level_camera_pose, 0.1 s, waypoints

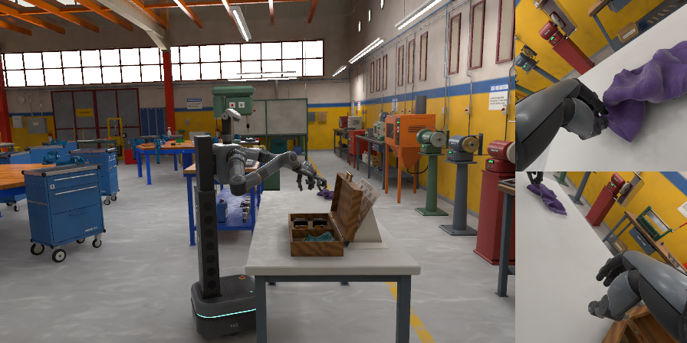R 273 442 2237, 4 100 1, 93 -4 38, 40, tips 17 18 123, 26 75 124, 6 75 125, -13 40 66. L 478 596 2884, 4 100 1, -99 4 -15, 0, tips 17 -42 121, 24 -58 124, 6 -53 122, -13 -42 58. Base. Camera 1429, 0 15 99, 100 3 0
R568611809504600501593496538040t500500500i500500500m500500500r500500500 L620649971504600501401504485000t500500500i500500500m500500500r500500500 B500500500

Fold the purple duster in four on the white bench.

R568611809504600501593496537040r500501500 L619642971504600501401504485000t502483492i499513495m500508496r500500498
